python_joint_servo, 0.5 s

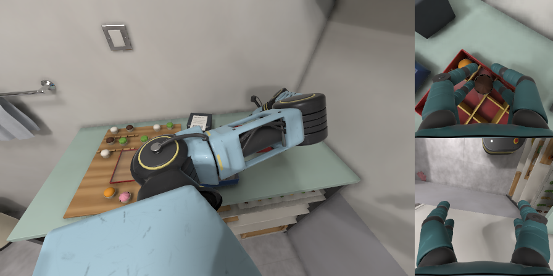R joints 112 47 -97 96 -74 98 140, 484 -205 244, 0 0 -100, 0 100 0, 112, tips 19 -66 131, 19 66 131, -19 66 131, -19 -66 131. L joints 98 -3 121 64 32 53 -15, 491 573 73, -20 51 -84, 93 36 0, 21, tips 19 20 129, 19 -18 129, -19 -25 131, -19 25 131. Torso joints 675. Base. Head 70 44. Camera 83 77 558, 25 67 -70, 94 -35 0
right.servo_j([1.952, 0.813, -1.687, 1.675, -1.294, 1.703, 2.437])
right.gripper.move(0.112)
right.move_thumb(0.019, -0.066, 0.131)
right.move_index(0.019, 0.066, 0.131)
right.move_middle(-0.019, 0.066, 0.131)
right.move_ring(-0.019, -0.066, 0.131)
left.servo_j([1.717, -0.049, 2.118, 1.115, 0.565, 0.927, -0.258])
left.gripper.move(0.021)
left.move_thumb(0.019, 0.020, 0.129)
left.move_index(0.019, -0.018, 0.129)
left.move_middle(-0.019, -0.025, 0.131)
left.move_ring(-0.019, 0.025, 0.131)
torso.move(0.675)
base.move(0.000, 0.000, 0.000)
head.move(1.215, 0.771)

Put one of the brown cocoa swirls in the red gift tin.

left.servo_j([1.675, -0.022, 2.129, 1.088, 0.577, 0.899, -0.255])
left.move_middle(-0.019, -0.016, 0.129)
left.move_ring(-0.019, 0.016, 0.129)
head.move(1.212, 0.771)
